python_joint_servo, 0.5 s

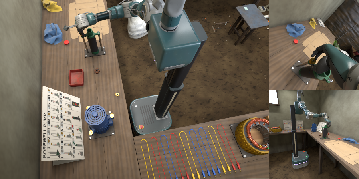R joints 10 53 -12 102 17 -99 89, 466 -457 1027, -1 1 -100, 22 -97 -1, 24, tips 9 27 124, 23 67 124, 5 65 125, -10 42 56, -22 41 51. Torso joints 895. Base. Camera 344 517 2036, -13 -41 -90, -97 24 3
arm.servo_j([0.180, 0.923, -0.212, 1.781, 0.298, -1.724, 1.547])
arm.gripper.move(0.024)
arm.move_thumb(0.009, 0.027, 0.124)
arm.move_index(0.023, 0.067, 0.124)
arm.move_middle(0.005, 0.065, 0.125)
arm.move_ring(-0.010, 0.042, 0.056)
arm.move_little(-0.022, 0.041, 0.051)
torso.move(0.895)
base.move(0.000, 0.000, 0.000)

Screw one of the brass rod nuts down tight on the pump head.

arm.servo_j([-0.192, 1.225, -0.053, 1.856, 0.641, -1.031, 1.000])
arm.gripper.move(0.029)
arm.move_thumb(0.015, 0.024, 0.124)
arm.move_index(0.023, 0.068, 0.125)
arm.move_middle(0.006, 0.068, 0.125)
arm.move_ring(-0.010, 0.040, 0.063)
arm.move_little(-0.021, 0.040, 0.057)
base.move(0.000, 0.000, -0.001)
